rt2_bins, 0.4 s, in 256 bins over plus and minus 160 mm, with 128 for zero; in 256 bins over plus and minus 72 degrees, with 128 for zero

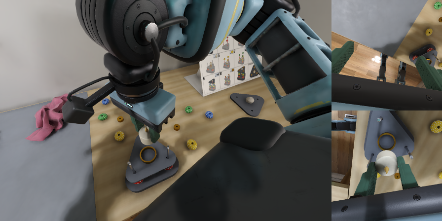R 354 -111 187, 0 -1 -100, 96 28 0, 36. L 515 185 388, 0 0 -100, 0 -100 0, 110. Base. Head -38 48. Camera 205 -48 431, 53 -41 -75, -61 -79 0

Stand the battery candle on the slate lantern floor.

0 127 137 103 128 128 128 184 128 128 128 128 128 128 0 128 128 128 128 128
